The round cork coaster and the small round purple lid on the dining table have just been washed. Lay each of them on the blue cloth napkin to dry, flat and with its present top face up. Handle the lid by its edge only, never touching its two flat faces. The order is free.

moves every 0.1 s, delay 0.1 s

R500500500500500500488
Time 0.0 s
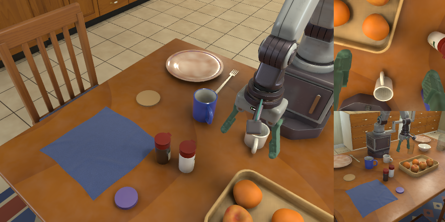C543 R546614345499600499422500563100

R496502499500501500500
R490505498499503501500
R479509497498506502500
R466514495498509504500
R457519493497511505500
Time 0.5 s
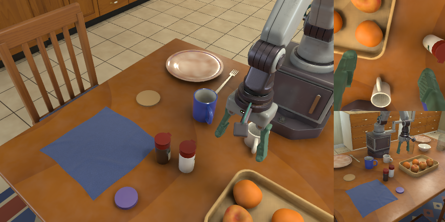C543 R540617344497600498427500568088

R453521493496512507500
R451522493495513508500
R451522492495513509500
R450522492495513509500
R450522492494513510500
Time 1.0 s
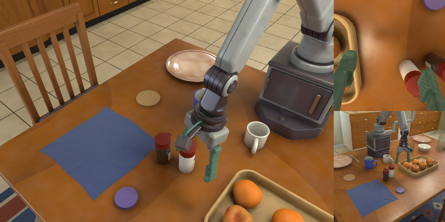C543 R514629340484598493445497583088

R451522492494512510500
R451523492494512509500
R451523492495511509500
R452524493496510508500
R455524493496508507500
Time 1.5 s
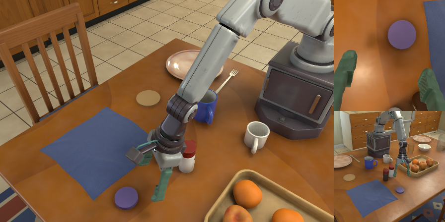C543 R488641336467594489464498593088

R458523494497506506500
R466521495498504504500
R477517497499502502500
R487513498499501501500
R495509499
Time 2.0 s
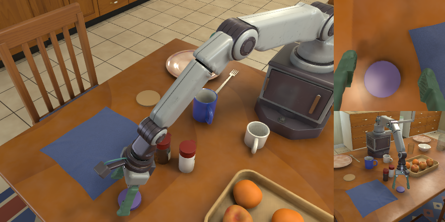C543 R470652334460591489472500596088

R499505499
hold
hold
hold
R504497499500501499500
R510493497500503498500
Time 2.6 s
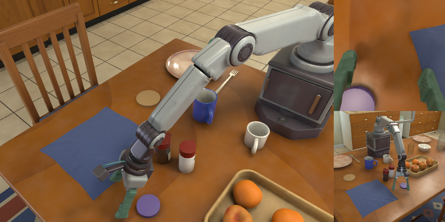C543 R470654333460591488473500596088

R518492495501506495500
R524492493502509492500
R528495493502510492500
R527499493502509493500
R520505495501506494500
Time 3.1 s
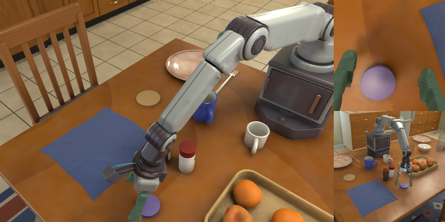C543 R481650330469595495486501599088

R512509497501503497500
R506510499
R502507499
hold
R500501500
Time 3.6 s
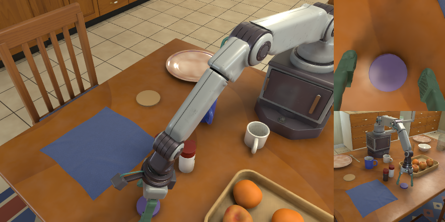C543 R486654329472596498490500600088

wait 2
R501501502
R502502503
R501505502
R500508501
R500508500
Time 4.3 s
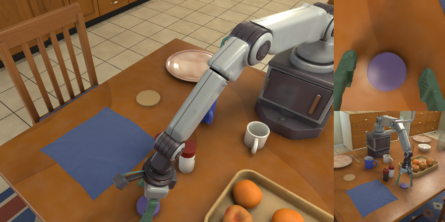C543 R487655330472596498490500600088

R500505500
R500503500
R500501500
hold
R500500500500500499467
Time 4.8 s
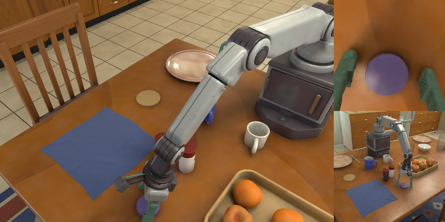C543 R486658330472596498490500600088

hold
R500500500
hold
hold
hold
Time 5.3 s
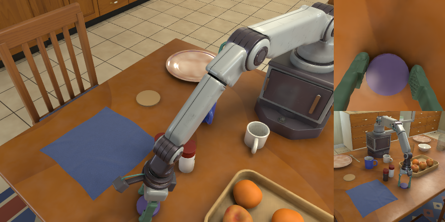C543 R487658330473596498490500600058

R500499500500500501496
R500494500
R500490500
R500487500
R500486500
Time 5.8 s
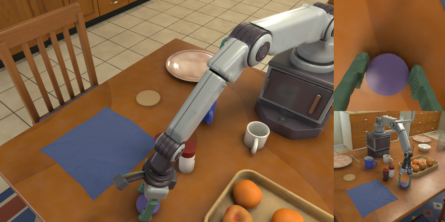C543 R487655330472596498490500600058

R500491500
hold
hold
R497498507
R494495515
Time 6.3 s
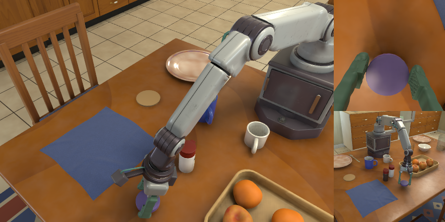C543 R486652330472596498490500600058

R488494528499499499500
R483494540500498499500
R481495548500495500500
R480496550500494500500
R479499550500493500500
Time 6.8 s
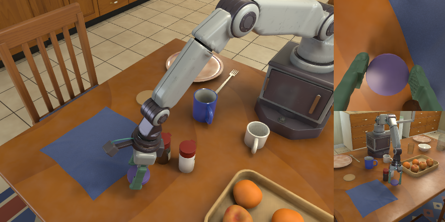C543 R479649350473596495485500599058

R479501550501493500500
R480505549501494500500
R482508546500496500500
R486512537
R489514526501501501500
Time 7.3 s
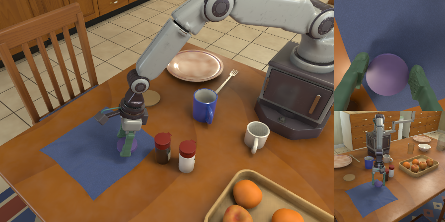C543 R468651375474596493475501597058

R494514514
R498512505
R500510502
R499507501
hold
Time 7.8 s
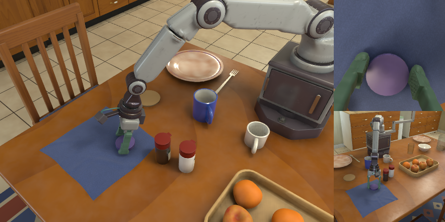C543 R466658381473596494476499597058

R501502500
hold
hold
R501500500500500500510
R501499500500500500516
hold
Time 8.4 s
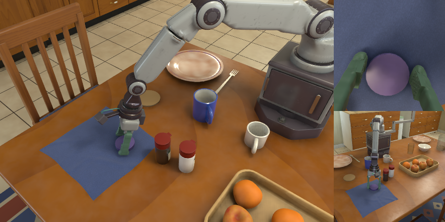C543 R466658381473596494476500597070

R500498500
R500493500
R500487501
R502485507499501500500
R504485515499503501526
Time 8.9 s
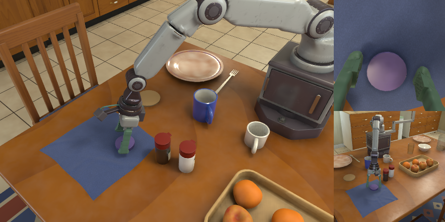C543 R466654381473596494476500597074

R507488528499506503500
R509491540500508505500
R511494547500509506500
R512496548499510507500
R513498549499510507500
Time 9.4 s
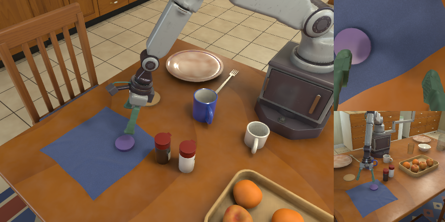C543 R470649400464593496489500599100

R512499549500510507500
R512501551500511507500
R512502551501511507500
R511505546501510505500
R509507539501509503500
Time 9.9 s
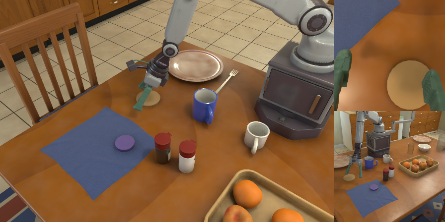C543 R477649427452588504509500600100

R507508528501507502500
R505509518500504501500
R503509509500502500500
R501506503
R500503500
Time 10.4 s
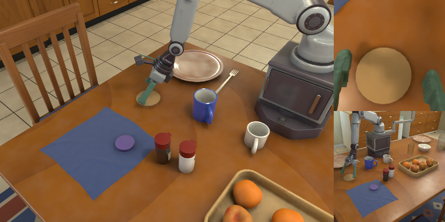C543 R480654438451586509518500598100

hold
hold
R500504498
R501508498
R501510499
R501509500
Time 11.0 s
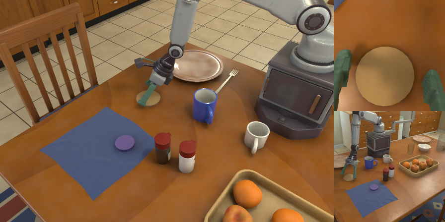C543 R480656437451587509518500598100

R501507500
R500505500
hold
hold
R500501500500500500485
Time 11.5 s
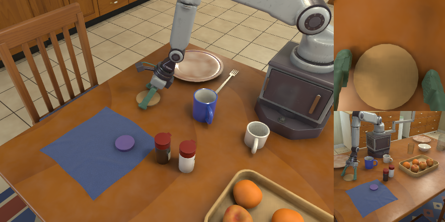C543 R480659437451587509518500598100

hold
hold
R500502500
hold
hold
R500499499500500500497
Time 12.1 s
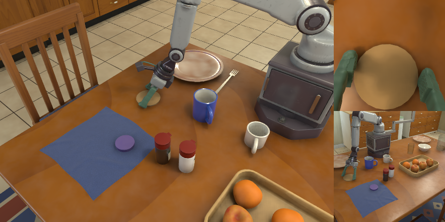C543 R480659438451586509518500598087

R500494499
R499489500
R499486500
R500488500
hold
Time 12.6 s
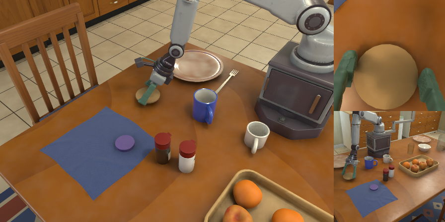C543 R480655437451586509518500598087

hold
hold
R495496498500499500500
R488493494500498500500
R476493487500496500500
R466495481500495500500
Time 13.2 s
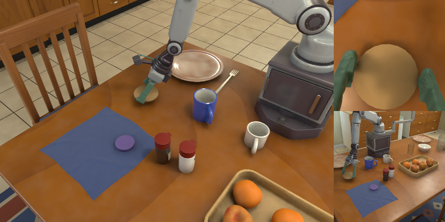C543 R478652436450586508516500599087

R462497474500494500500
R461499469500493500500
R463501464500492500500
R466503460500492500500
R470504457500492500500
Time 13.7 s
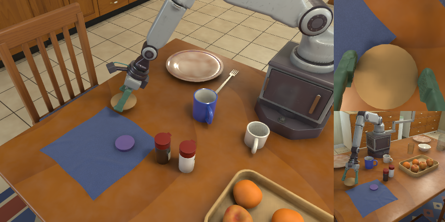C543 R458650422450587502504500600087

R474506455500492501500
R480507456500492501500
R484508459500493501500
R489509467499494500500
R494509476499496500500
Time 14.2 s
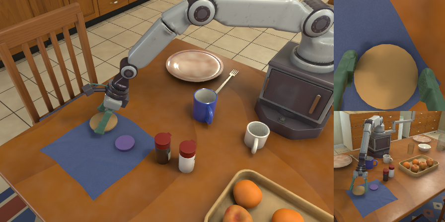C543 R445654399450587496490499600087

R497509485500497501500
R498509493
R499508498
R500506499
hold
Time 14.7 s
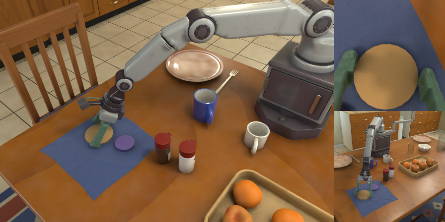C543 R443658391450586493486500599087

R501504501500500499500
hold
hold
R502502501500500500506
R502500501500500500513
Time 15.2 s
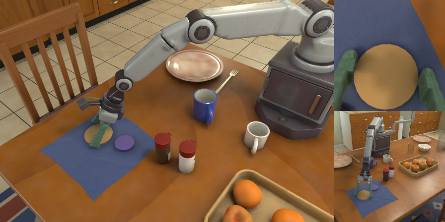C543 R443658391450586493486500599087

R501499501
hold
hold
R500499500
R500493500
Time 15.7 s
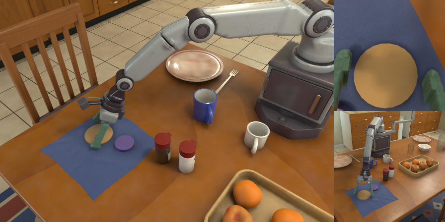C543 R444658392450586493486500599100

R500486500
R503475500
R507466501
R513461502
R517462503
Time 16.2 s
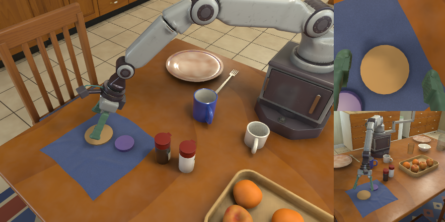C543 R446645392450586493486500599100

R516466502
R512471501
R506479501
R502486501
R501494500
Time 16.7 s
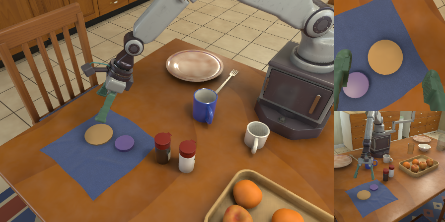C543 R452630393450586493486500599100

R500498500
hold
hold
hold
hold
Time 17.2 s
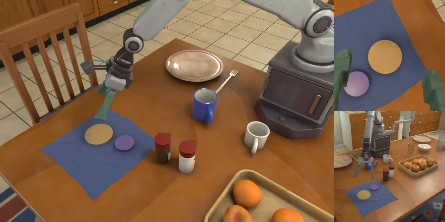C543 R452629393450586493486500599100

hold
hold
hold
hold
hold
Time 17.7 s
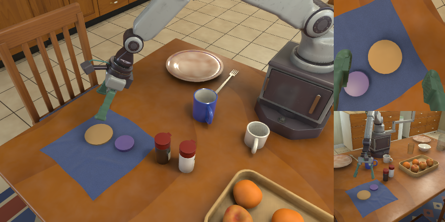C543 R452629393450586493486500599100

done
